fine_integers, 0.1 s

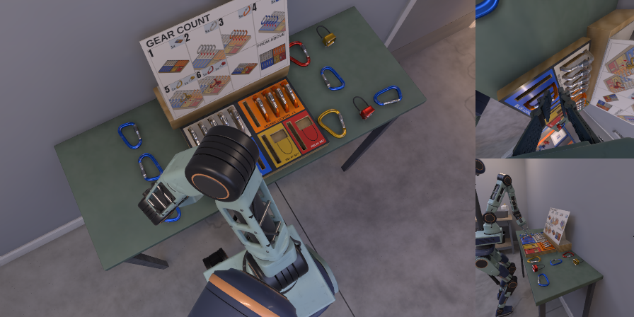R 366 11 87, 34 -60 -72, 90 -2 44, 19. Base. Camera 30 93 1143, 28 -15 -95, -47 -88 0
36573,1148,8735,18245,15295,-1740,1900,0,0,0

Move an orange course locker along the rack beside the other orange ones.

36646,990,8600,18254,15309,-1733,1901,0,11,0
